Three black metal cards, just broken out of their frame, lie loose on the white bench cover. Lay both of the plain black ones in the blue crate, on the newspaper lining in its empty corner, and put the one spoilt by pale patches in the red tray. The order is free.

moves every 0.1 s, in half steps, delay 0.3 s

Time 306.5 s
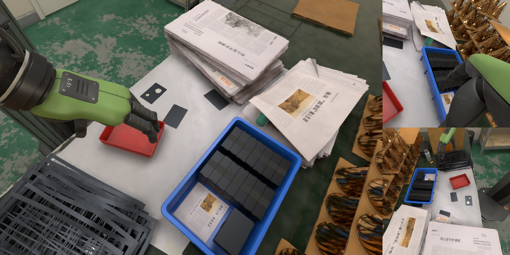C559 R471577296500600500599500515096t515488623i521606624m504606625r487607622e404471280

hold
R500502500
R500512500e500512500
R500524502e500526500
R500538502e498538500
R502548500e496548500
R502558500e488556499
R502556502e490554499
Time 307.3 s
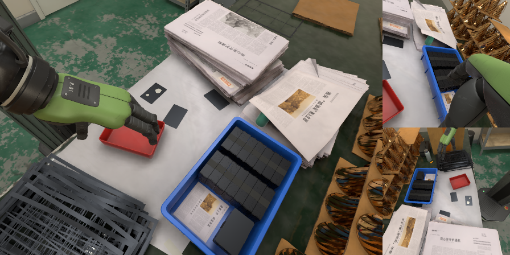C559 R471579296500600500599500515096t515488623i521606624m504606625r487607622e403474280

R502554502e494550501
R504554502e496548500
R506554501e498548500
R506552501e500546500
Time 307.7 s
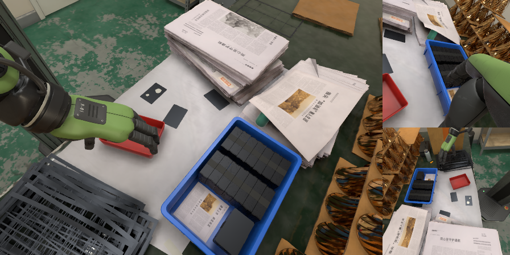C559 R470590296501600500599499515096t515488623i521606624m504606625r487607622e402485280

R506552501e500546500
R504554502e498548500
R504554502e498548500
R504552502e500546500
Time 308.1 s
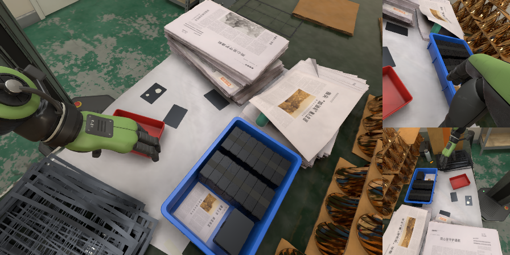C559 R470600296501600500599499515096t515488623i521606624m504606625r487607622e402495280

R506552501e500546500
R506552501e500546500
R504548502e504542500
R504536502e512532501
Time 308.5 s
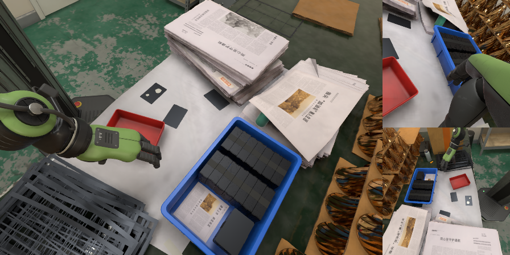C559 R470610296501600500599499515096t515488623i521606624m504606625r487607622e402505280

R504522502e510518501
hold
hold
hold
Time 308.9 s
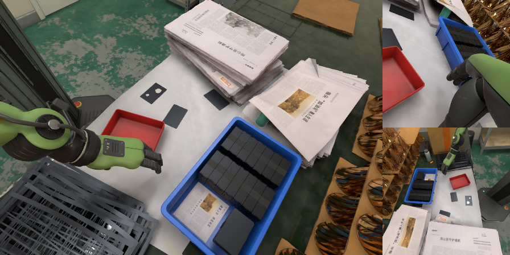C559 R471619296500600500599500515096t515488623i521606624m504606625r487607622e403513280

hold
hold
Rt502501500i500502499
Rt527518502i501506497m500506499r500502499
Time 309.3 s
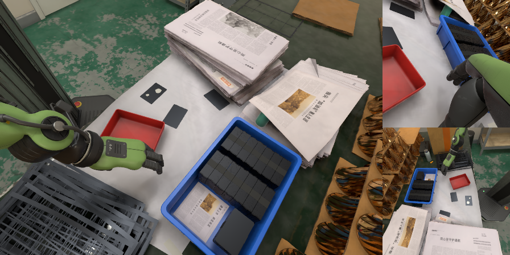C559 R471620296500600500599500515096t515488623i521606624m504606625r487607622e404514280

Rt554548492i503523487m500519496r499511496
Rt556575473i505533479m500533488r497525488
Rt524587456i505532475m500533484r496528484
Rt488571459i503520481m501522486
Ri501508492m501510491r498510492
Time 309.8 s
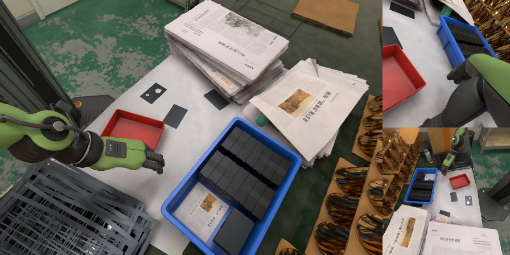C559 R471620296500600500599500515091t545506625i522611622m504614624r487610620e404514280

Rt483515492i500504495m500507492r499508492
Rt491505498r499506493
R497502510500500498500i500502498
R492504533503500492500i500500499
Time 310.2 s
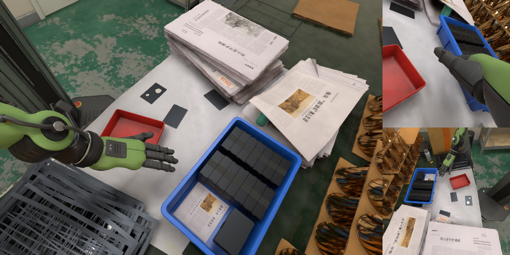C559 R471620296500600500599500515031t564599576i526641600m505648607r483639604e404514280

R486508558504498485500
R481512581504498481500
R481516597506498479500
R482516607506500479500
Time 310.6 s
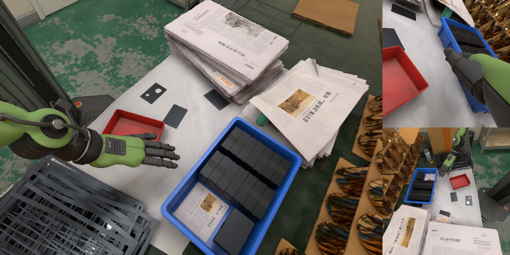C559 R470620299502600501599498515029t555604574i526644597m504653602r482645597e401517280

R486514610504500479500
R489512612504500481500
R489512614504500483500
R489510612502502486500
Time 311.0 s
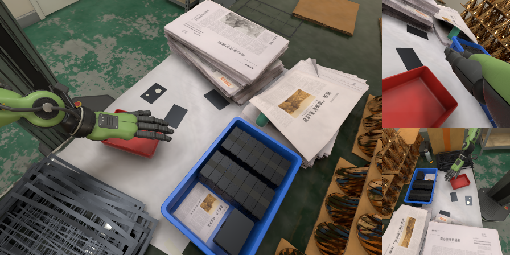C559 R467623318516599504597483516029t555604574i526643597m504653602r482645597e382537285

R491508612503502488500
R492508612503502490500
R492506610503502490500
R492502604501500492500
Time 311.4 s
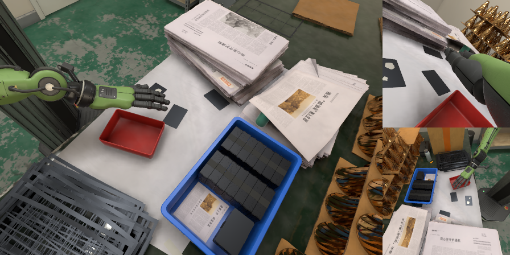C559 R465625341529596506595471515029t555604574i526643597m504653602r482645597e365562305

R492500589501500494500
R494500569
R493500545
R494500521502500500500
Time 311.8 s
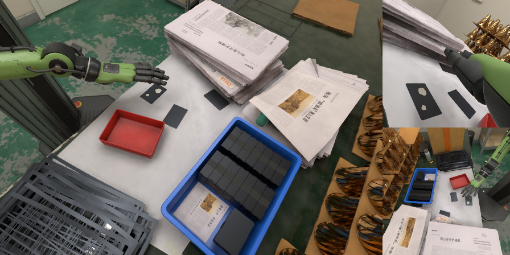C559 R464627365535593507592464513029t555604574i526643597m504653602r482645597e356578336

hold
hold
R500500498500500500500
R500500500
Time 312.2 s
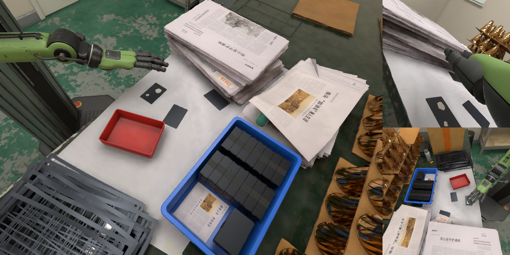C559 R464626375537593507592462513029t555604574i526643597m504653602r482645597e353581352

hold
R500516498501500506500
R502538498499502512500
R506558499498502516500
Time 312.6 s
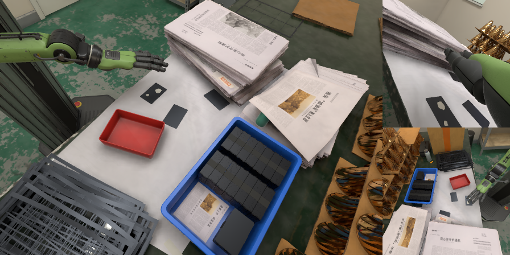C559 R463626375537593507592462513029t555604574i526643597m504653602r482645597e353581352

R506570503498502516500
R502570504499502512500
R498564504501502508500
R498550502
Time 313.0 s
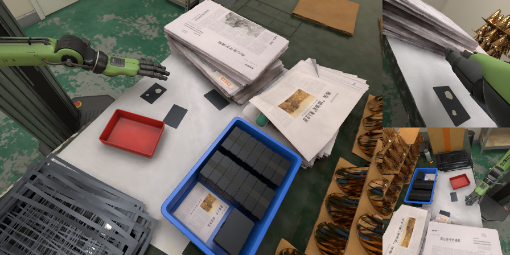C559 R464635375529596506595470512029t555604574i526643597m504653602r482645597e356582353

R500538500498500502500
R500530498
R500526498498498500500
R492520499i500501500m500501500
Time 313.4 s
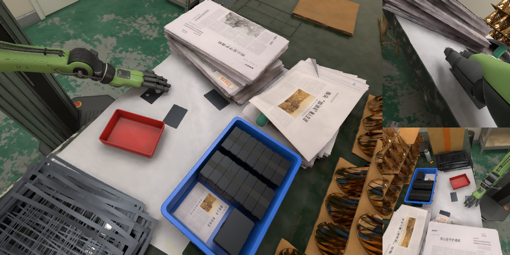C559 R463648376524597506596475511029t555604574i526643597m504653602r482645597e360584356

R484516498i501500500m500498504
R472510497501502506500i500498502m500496506r500498502
R459508497i500497504m500496505r500498503
R443506494i500498503m500496505
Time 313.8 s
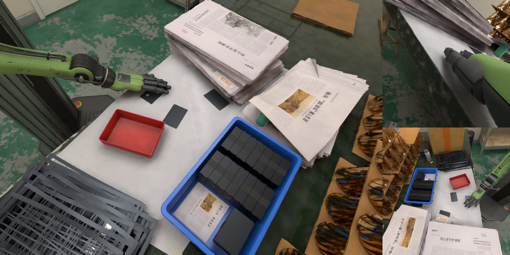C559 R463651375526596505596473512033t555604574i527646594m504658597r482647594e361585356

R435506493501500506500i500497504m500496506r500497504
R435506493i500497504m500495506r500495506
R439506495i500496504m500495506r500495506
R449506496i500497504r500495506
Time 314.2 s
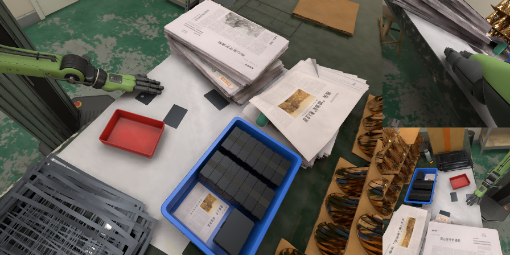C559 R455651374526596506596473512032t555604574i527645595m504657598r482648594e355582355

R457506495m500495506r500495506
R471508495i500497504m500494506r500495506
Ri500495505m500494506
Ri499494505m500493507r500496505
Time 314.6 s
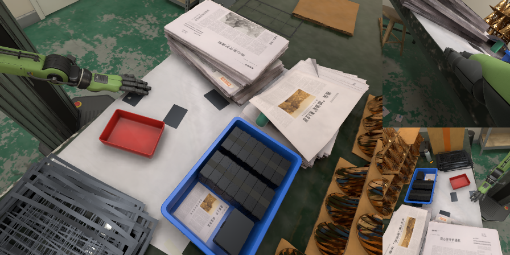C559 R445651373526596506596473512031t555604574i527644596m504656599r482646596e347578353

Ri499496504m500493507r500496504
Ri500498502m500493507
R482508498i500498502m500493507
R472506497499500508500i500498502m500492508r500495505
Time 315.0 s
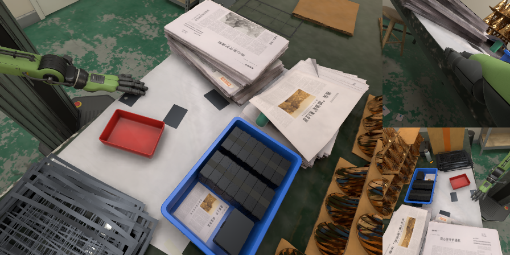C559 R443650373526596506596473512029t555604574i527643598m505654600r482646597e345576353

R467504496
R469504495
R479496496500500500500
R494486499501500494500m499493508
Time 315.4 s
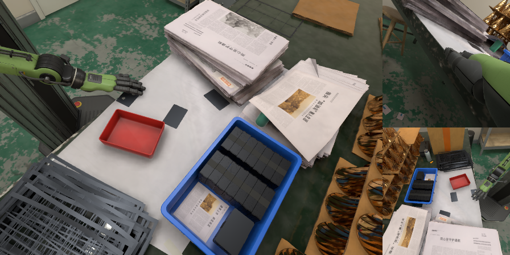C559 R441650373526596506596473512029t555604574i527642598m505653601r482644598e343575353

R512472501503500488500i500501499m499493507
R527460503504500481500i500502498m500499502r500503497
R529454505505500477500i500502498m500505495r500504496
R525452503505500475500m500507493
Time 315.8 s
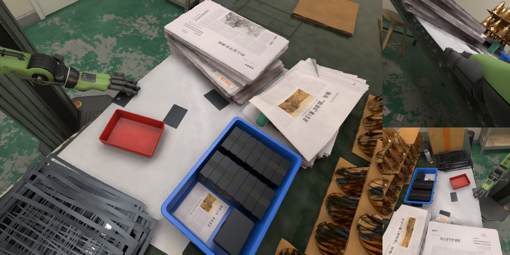C559 R438648372529595507595470512025t555604574i527641599m504647608r482641602e340573352

R514468502504500483500m500505494
Rm500503497r500501499
R500498500500500498500
hold
